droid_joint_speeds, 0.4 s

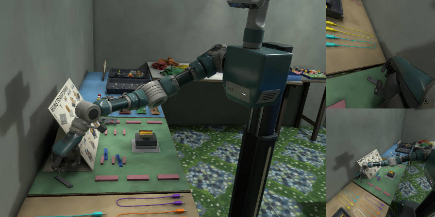R joints 58 13 -42 45 44 -54 -7, 755 -87 62, 1 -1 -100, 92 40 0, 15, tips 17 26 106, 17 68 107, 6 44 74, -10 40 66, -21 39 60. Torso joints 731. Base. Camera 897 803 644, -47 -81 -35, -88 48 7

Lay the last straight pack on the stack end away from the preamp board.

[0.01, 0.01, 0.00, 0.03, 0.00, -0.03, 0.02, 0.84, 0.000, 0.000, 0.000, 0.000, 0.000, 0.000, 0.000, 0.000, 0.000, 0.000, 0.000, 0.000, 0.000, 0.000, 0.000, -0.085, 0.000, 0.000, 0.000]
